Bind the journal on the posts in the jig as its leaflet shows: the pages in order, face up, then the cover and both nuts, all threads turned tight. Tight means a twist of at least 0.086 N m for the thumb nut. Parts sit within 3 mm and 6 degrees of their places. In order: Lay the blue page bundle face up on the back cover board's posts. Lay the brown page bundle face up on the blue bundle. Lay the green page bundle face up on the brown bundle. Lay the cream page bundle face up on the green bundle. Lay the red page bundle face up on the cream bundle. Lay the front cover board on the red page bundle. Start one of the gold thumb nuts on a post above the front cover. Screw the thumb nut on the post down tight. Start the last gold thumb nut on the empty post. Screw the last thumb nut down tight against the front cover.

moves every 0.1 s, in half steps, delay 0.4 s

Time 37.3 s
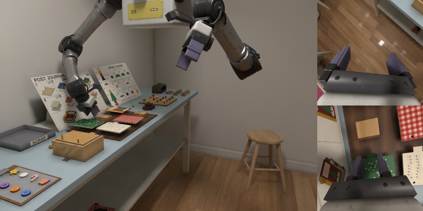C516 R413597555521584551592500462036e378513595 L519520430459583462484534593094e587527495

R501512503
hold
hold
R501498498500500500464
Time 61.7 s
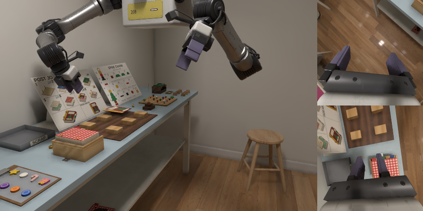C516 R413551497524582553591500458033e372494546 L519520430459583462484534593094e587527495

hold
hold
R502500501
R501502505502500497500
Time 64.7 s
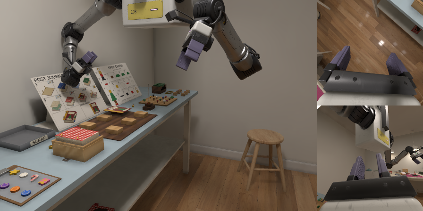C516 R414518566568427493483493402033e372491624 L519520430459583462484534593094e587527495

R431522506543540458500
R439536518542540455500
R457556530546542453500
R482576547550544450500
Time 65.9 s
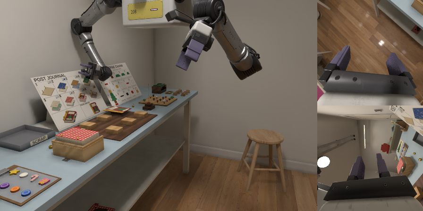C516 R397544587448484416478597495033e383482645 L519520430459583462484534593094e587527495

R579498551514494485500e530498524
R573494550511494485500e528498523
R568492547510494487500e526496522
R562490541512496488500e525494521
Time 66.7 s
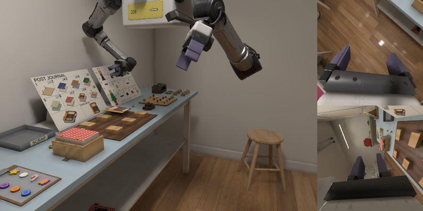C516 R433546611455516412503599517033e396482656 L519520430459583462484534593094e587527495

R527490518503498495500
R521492512505498496500
R514494508
R507496504501500498500
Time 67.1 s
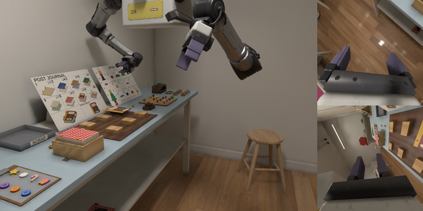C516 R443544618457524413509597523033e400481659 L519520430459583462484534593094e587526495

hold
hold
R499504502500500500519
R501518505
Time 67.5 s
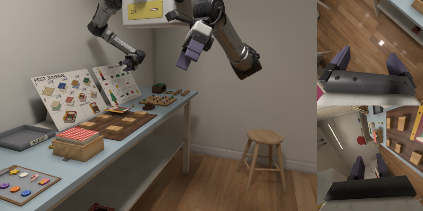C516 R447542620459528413511596525033e401480660 L519520430459583462484534593094e587527495

R505538507
R506566510
R506588513
R506598513
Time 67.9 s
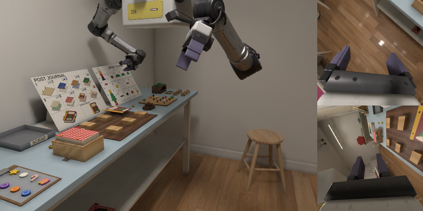C516 R447542620459528413512596525033e401480660 L519520430459583462484534593094e587527495

R506600513
R506602513
R506602510
R503598506
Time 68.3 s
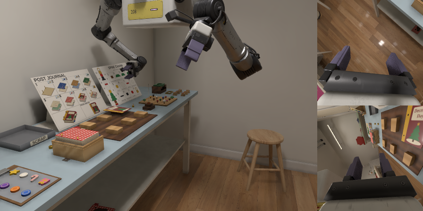C516 R448556623459527413512596525051e408488660 L519520430459583462484534593094e587527495

R500594500e551562467
R493578484e535554465
R487558471
R487540474
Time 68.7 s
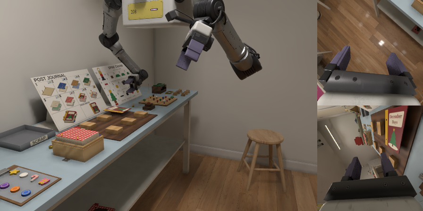C516 R450581626459527413512596524052e423504656 L519520430460583462484534593094e587527495

R491524483
R497512494
R499504497500500500500
hold
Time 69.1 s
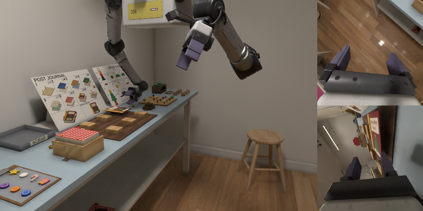C516 R448596622459527413512596524052e429513649 L519520430460583462484534593094e587526495

hold
hold
hold
hold
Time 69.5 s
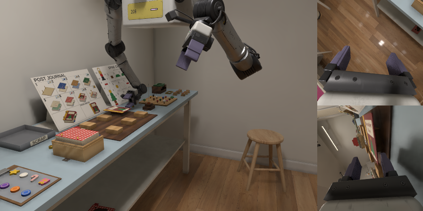C516 R448598620459527413512596525052e429514648 L519520430460583462484534593094e587526495

hold
R493506484
R484510468
R481512461
R483510465
R487508474
R491506483
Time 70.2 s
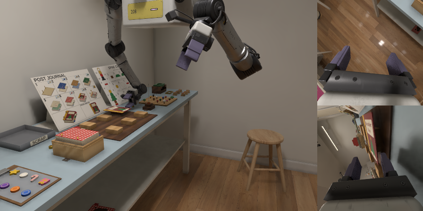C516 R447599618459527413512596525052e428515648 L519520430460583462484534593094e587526495

R496504491
hold
hold
R500500500500500500460
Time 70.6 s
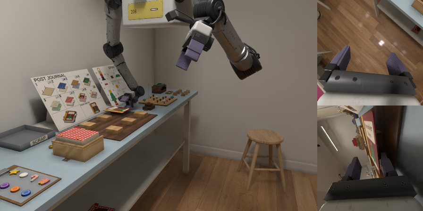C516 R443601612459527413512596525052e426515646 L519520430459583462484534593094e587526495

R500500500500500500460
R500500500500500500460
hold
R500500500500500500460
R500500500500500500467
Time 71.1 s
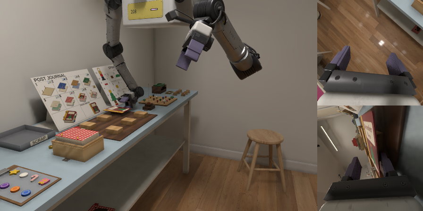C516 R443602611459527413512596525052e426516646 L519520430459583462484534593094e587526495

hold
hold
hold
hold
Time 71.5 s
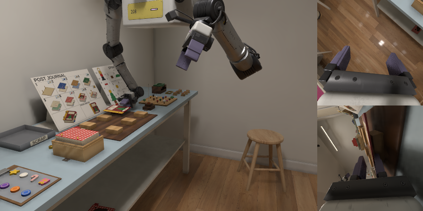C516 R443602611459527413512596525020e426516646 L519520430459583462484534593094e587526495

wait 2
R500476500
R500452500
R498432503e454456527
R499420502e450452526
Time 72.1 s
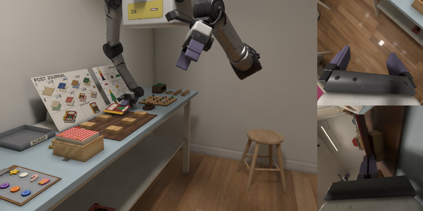C516 R443602611459527413512596525002e426516646 L519520430459583462484534593094e587526495

R500424500e459454522
R502436501e469462517
R502456501
R500472500
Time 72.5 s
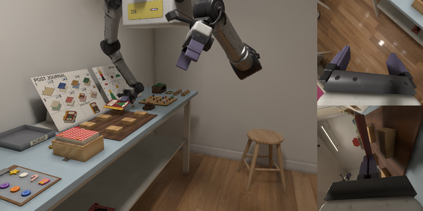C516 R443590611458528413512596525002e417507652 L519520430459583462484534593094e587527495

R500486500
hold
hold
hold
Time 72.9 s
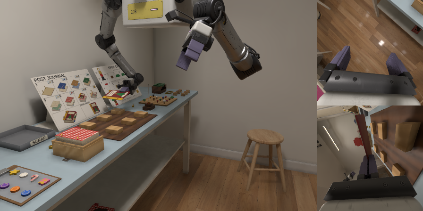C516 R443578611459528413512596525002e412500654 L519520430459583462484534593094e587527495

R498500499 B507501499
B520505499
B534510500
B546512500
B554514500
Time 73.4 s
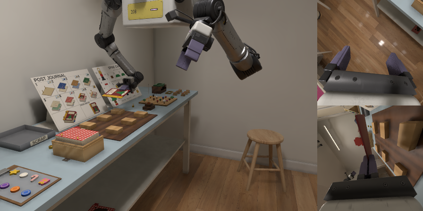C516 R443577611459527413512596525002e412500654 L519520430460583462484534593094e586527494

B557516500
B557515500
B553514500
R498498503 B545512500
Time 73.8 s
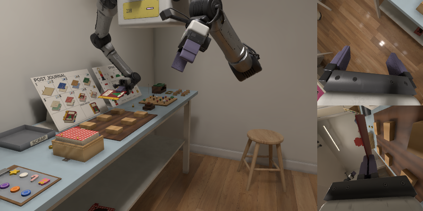C516 R436577596458527413512596525002e404500636 L512520415459583462485534593094e578527476

B533509500
L500502504 B520506500
hold
hold
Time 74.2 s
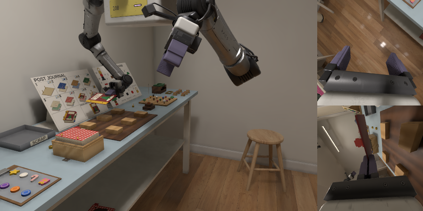C516 R427577575458527413512596525002e396500619 L503520394459583462485534593094e571527459

hold
hold
hold
hold
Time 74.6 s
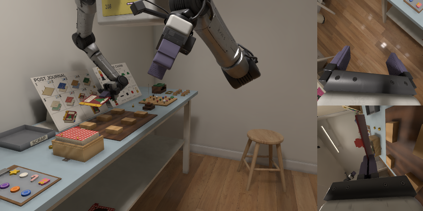C516 R423577565458527413512596525002e392500609 L499519384459583462485535593094e566527449

R501492478
R502488453
R502492425497500501500
R504498405495498501500
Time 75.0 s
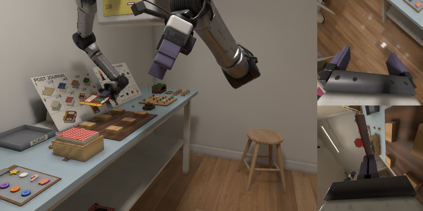C516 R423577566458527413512596525002e392500610 L499520385459583462485534593094e567527450

R505502396495498501500
R504506394496498502500
R506508395496498502500e507542467
R505508396495498501500e508544463
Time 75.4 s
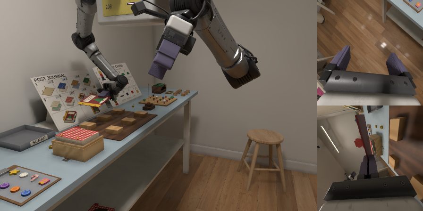C516 R423575554458526413512597524002e392502608 L499520385459583462485534593094e567527450

R503510395495498501500e513546461
R505512396496498502500e518546457
R506514395496498502500e520548454
R505514396496498502500e520546449
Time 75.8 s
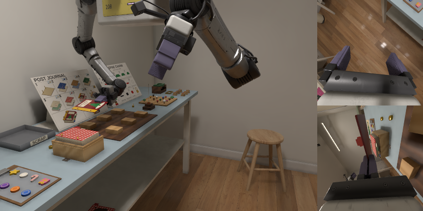C516 R424577530459522412510597520002e393511601 L499520385459583462485534593094e567527450

R505516396495498501500e521546445
R505516401495498501500e523544441
R505516412e520538447
R503516428497498501500
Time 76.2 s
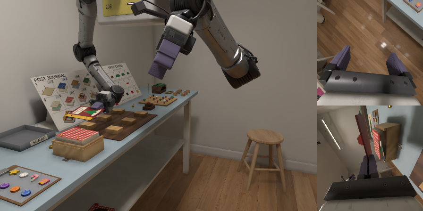C516 R425579510460519411508598517002e396519593 L499520385459583462485535593094e567527450

R502514453
R501512470499500502500
R501508487
hold
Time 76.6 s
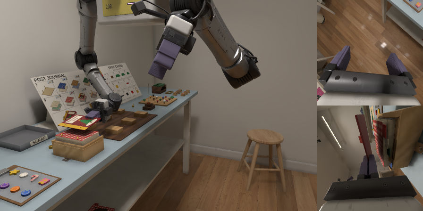C516 R426583487460515409506599513002e402530579 L499520385460583462485535593094e567527450

hold
hold
hold
hold
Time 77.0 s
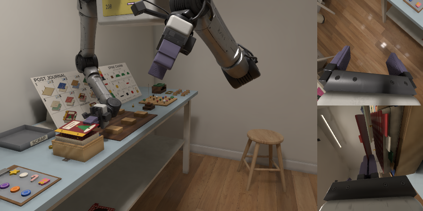C516 R426585481460514409505599513002e403532575 L499520385459583462485534593094e567527450

hold
hold
hold
R502500501
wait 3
R500506500
R500510500501500498500
R500510500
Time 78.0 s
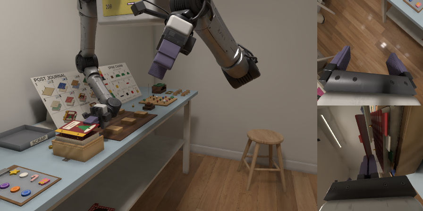C516 R426585481460514409505599513002e403532576 L499520385459583462485534593094e567527450

R497510501
R498510499
R500510500
R500508500
hold
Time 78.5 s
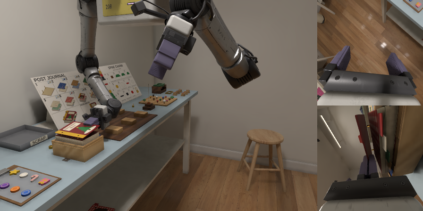C516 R426587481461514409506599513002e404532575 L499520385459583462485534593094e567527450

hold
R500500500
R500498500
R497498501
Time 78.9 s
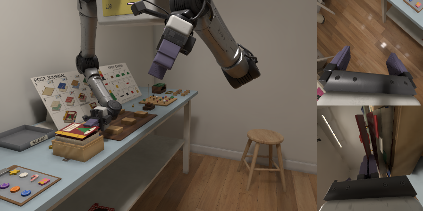C516 R426588481460512409505599511002e404532574 L499520385459583462485534593094e567527450

R496500502
hold
R501500503
hold
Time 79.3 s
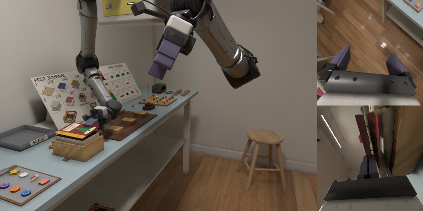C516 R426588481460514409506599512002e404532574 L499520385459583462485534593094e567527450

R503500502
R504500500
R506500501
R504500500
R505500499
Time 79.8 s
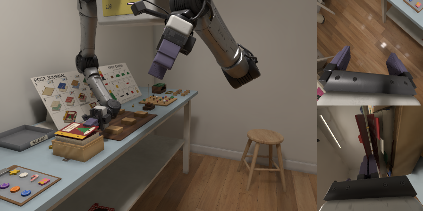C516 R426588481461514409506599513002e404532575 L499520385459583462485534593094e567527450

hold
R504500498
R501500498
R499500497
